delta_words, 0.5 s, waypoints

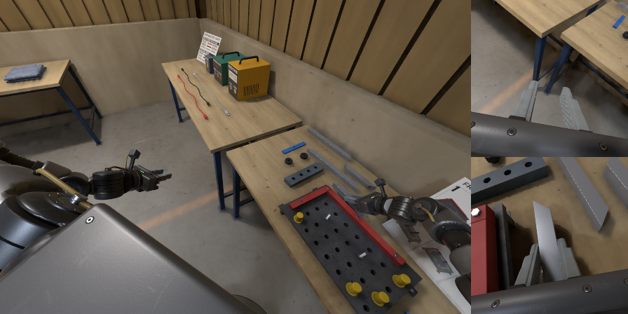R 505 688 421, -25 70 66, 93 0 36, 25. L -278 544 440, 39 62 68, 87 0 -50, 34. Base. Camera 726, 0 72 70, 100 0 0

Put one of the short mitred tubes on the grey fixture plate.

R left 29 up 88 near 7 cw 14 close 24 L up 1 near 1 tipaway 0 B500500500
